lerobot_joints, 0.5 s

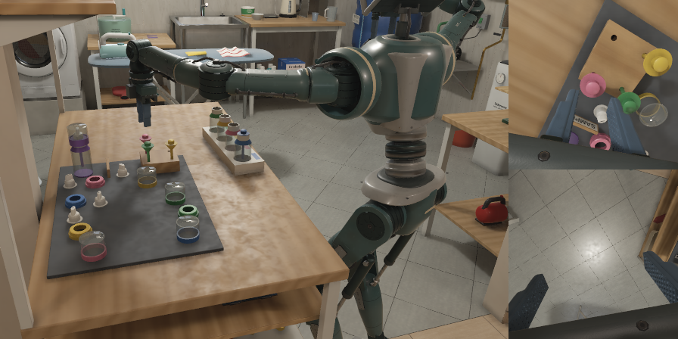R joints -1 113 25 99 -62 107 -161, 346 -437 350, 0 0 -100, 0 100 0, 110. L joints 90 51 -84 49 -94 94 -103, 560 489 153, 1 0 -100, -98 19 -1, 33. Torso joints 418. Base. Camera -602 1170 639, 64 -63 -44, -69 -72 3
{"right_j1.pos": -1.5, "right_j2.pos": 112.9, "right_j3.pos": 24.8, "right_j4.pos": 99.2, "right_j5.pos": -62.4, "right_j6.pos": 107.2, "right_j7.pos": -161.1, "right_grip.pos": 100, "left_j1.pos": 90.4, "left_j2.pos": 50.9, "left_j3.pos": -83.9, "left_j4.pos": 49.0, "left_j5.pos": -94.2, "left_j6.pos": 94.5, "left_j7.pos": -102.9, "left_grip.pos": 30, "t1.pos": 417.7, "forward.pos": 0.0, "left.pos": 0.0, "turn_left.pos": 0.0}

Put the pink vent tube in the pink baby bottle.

{"right_j1.pos": -1.5, "right_j2.pos": 112.9, "right_j3.pos": 24.8, "right_j4.pos": 99.2, "right_j5.pos": -62.5, "right_j6.pos": 107.2, "right_j7.pos": -161.1, "right_grip.pos": 100, "left_j1.pos": 85.6, "left_j2.pos": 50.7, "left_j3.pos": -83.9, "left_j4.pos": 48.2, "left_j5.pos": -93.6, "left_j6.pos": 89.8, "left_j7.pos": -104.0, "left_grip.pos": 30, "t1.pos": 417.8, "forward.pos": 0.0, "left.pos": 0.0, "turn_left.pos": 0.0}
